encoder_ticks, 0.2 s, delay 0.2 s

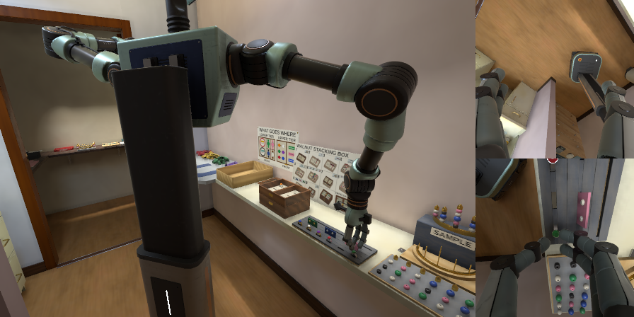R joints -58 66 95 54 -33 52, 151 -538 66, 3 -3 -100, 76 -65 5, 12, tips 0 -15 145, 12 14 146, -12 14 147. L joints 12 115 104 -63 96 -78, 385 488 612, 0 0 -100, 0 -100 0, 126, tips 0 75 145, 12 -74 147, -12 -74 147. Torso joints 935. Base. Camera -590 -383 569, 91 31 -26, 31 -95 -5
1390,2796,3133,2668,1670,2642,12,0,-15,145,12,14,146,-12,14,147,2179,3356,3226,1329,3136,1164,126,0,75,145,12,-74,147,-12,-74,147,935,0,0,2048

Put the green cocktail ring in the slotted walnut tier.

1476,2693,3078,2638,1609,2542,12,0,-15,145,12,14,146,-12,14,146,2178,3357,3225,1330,3135,1163,126,0,75,145,12,-74,147,-12,-74,147,935,0,0,2048
